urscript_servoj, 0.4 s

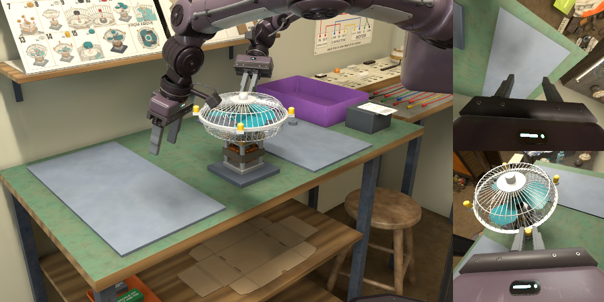R joints 96 45 -116 86 -30 39 -123, 558 -88 197, 0 75 -66, 100 1 1, 15. L joints 112 50 -126 84 -57 7 -60, 609 337 197, 29 -2 -96, 9 100 0, 60. Torso joints 777. Base. Camera 144 1151 589, 33 -85 -41, -93 -36 -1
servoj([1.6756, 0.7828, -2.0167, 1.4951, -0.5165, 0.6865, -2.1551]) # right
rq_move(221) # right
servoj([1.9577, 0.8732, -2.1996, 1.4744, -1.0021, 0.1236, -1.0390]) # left
rq_move(116) # left
set_torso([0.777])
set_base([0.000, 0.000, 0.0000])

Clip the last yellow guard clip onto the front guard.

servoj([1.6913, 0.7869, -2.0159, 1.5111, -0.5331, 0.6746, -2.1465]) # right
rq_move(255) # right
servoj([1.9634, 0.8805, -2.1991, 1.4851, -1.0049, 0.1195, -1.0372]) # left
set_base([0.000, 0.000, -0.0004])
